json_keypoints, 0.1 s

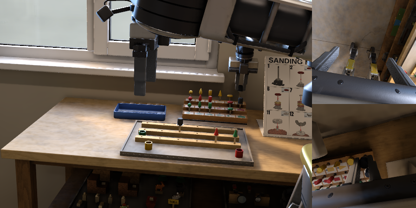R 159 -793 116, 1 -20 -98, -100 -4 0, 18. L 399 64 314, 0 0 -100, 0 -100 0, 110. Base. Camera 259 846 502, 14 -95 -28, -99 -16 4
{"right": {"points": [158.2, -769.2, 233.9, 177.8, -792.5, 116.3, 140.2, -794.1, 116.4]}, "left": {"points": [398.6, 64.2, 433.9, 398.6, -0.8, 313.9, 398.6, 129.2, 313.9]}, "base": [0.0, 0.0, 0.000]}

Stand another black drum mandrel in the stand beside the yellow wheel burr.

{"right": {"points": [158.2, -768.7, 232.4, 173.9, -792.1, 114.9, 144.1, -793.4, 114.9]}, "base": [0.1, 0.0, 0.000]}
